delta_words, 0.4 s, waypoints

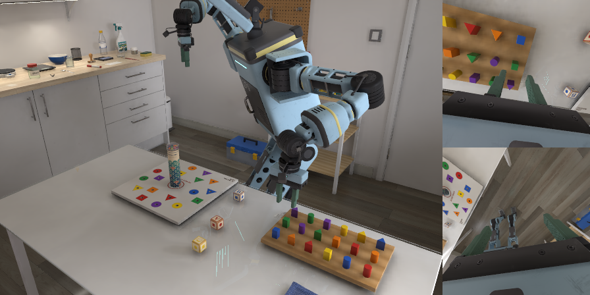R -180 352 1774, 0 100 0, -24 0 97, 110. L 205 659 1009, -1 100 1, -80 -1 60, 42. Base. Camera 778, -1 42 91, 100 1 0

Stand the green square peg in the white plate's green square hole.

R down 1 tipaway 0 L right 3 down 75 away 1 tipaway 0 B500500500
